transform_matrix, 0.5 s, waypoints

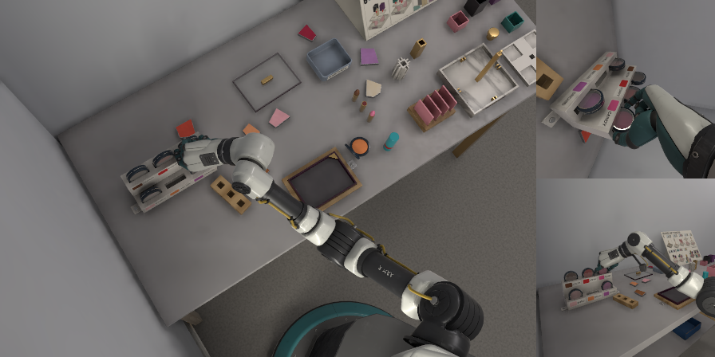R 709 -321 116, 65 -40 -64, 52 85 0, 36, tips 15 13 125, 15 81 126, 6 45 63, -10 43 56, -22 41 51. Base. Camera 353 47 1485, 10 -27 -96, -90 -44 3
matrix: -0.547 0.524 0.653 0.709 0.337 0.852 -0.402 -0.321 -0.766 0.000 -0.643 0.116; gripper: 0.036; thumb: 0.015 0.013 0.125; index: 0.015 0.081 0.126; middle: 0.006 0.045 0.063; ring: -0.010 0.043 0.056; little: -0.022 0.041 0.051
base: 0.000 0.000 0.000

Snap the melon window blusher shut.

matrix: -0.548 0.524 0.652 0.709 0.337 0.852 -0.401 -0.322 -0.766 0.000 -0.643 0.116; gripper: 0.039; thumb: 0.015 0.009 0.125; index: 0.015 0.084 0.126; middle: 0.006 0.043 0.070; ring: -0.010 0.041 0.062; little: -0.021 0.039 0.056
